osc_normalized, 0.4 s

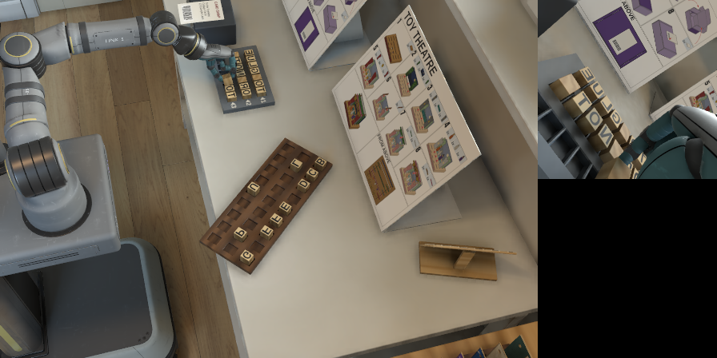R 502 272 47, 16 -20 -97, 99 1 16, 9, tips 12 24 104, 13 54 105, 5 38 53. Base. Camera 290 -796 1255, 16 52 -84, 97 -26 3

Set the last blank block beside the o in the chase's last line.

[-0.005, 0.005, -0.054, 0.117, 0.082, -0.009, 1.00, 0.000, 0.000, 0.000, 0.000, 0.000, 0.000, 0.000, 0.000, 0.000, 0.000, 0.000, 0.000]
